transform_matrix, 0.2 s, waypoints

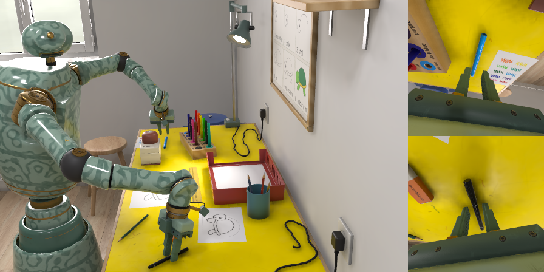R 508 -520 15, -21 -15 -97, 57 -82 0, 27. L 467 392 71, 2 43 -90, -100 4 0, 23. Base. Camera 578 -1602 769, 4 94 -35, 100 -6 -4
right matrix: 0.792 0.571 -0.214 0.508 0.552 -0.821 -0.148 -0.520 -0.260 -0.001 -0.966 0.015; gripper: 0.027
left matrix: -0.040 -0.999 0.020 0.467 -0.902 0.044 0.429 0.392 -0.430 -0.001 -0.903 0.071; gripper: 0.023
base: 0.000 0.000 0.000

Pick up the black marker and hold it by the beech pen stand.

right matrix: 0.792 0.571 -0.214 0.509 0.552 -0.821 -0.148 -0.520 -0.260 -0.001 -0.966 0.015; gripper: 0.000
left matrix: -0.040 -0.999 0.020 0.468 -0.902 0.045 0.429 0.392 -0.430 -0.001 -0.903 0.070; gripper: 0.027
